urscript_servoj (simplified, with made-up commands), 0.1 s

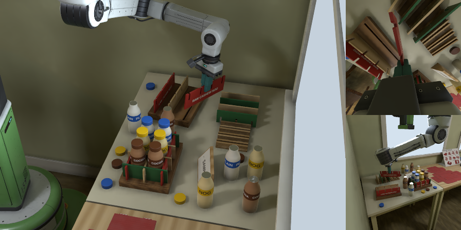R joints -71 69 98 95 -72 -89 -71, 736 139 965, -9 -3 -100, 70 -71 -4, 5. Torso joints 563. Base. Camera 627 -1355 2029, -1 78 -63, 100 1 0
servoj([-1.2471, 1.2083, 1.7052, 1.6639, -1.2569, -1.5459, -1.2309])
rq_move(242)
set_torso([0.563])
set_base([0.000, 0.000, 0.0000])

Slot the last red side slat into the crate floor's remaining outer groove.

servoj([-1.3106, 1.1915, 1.7228, 1.6554, -1.2394, -1.5514, -1.3252])
rq_move(255)
set_base([0.000, 0.000, 0.0001])
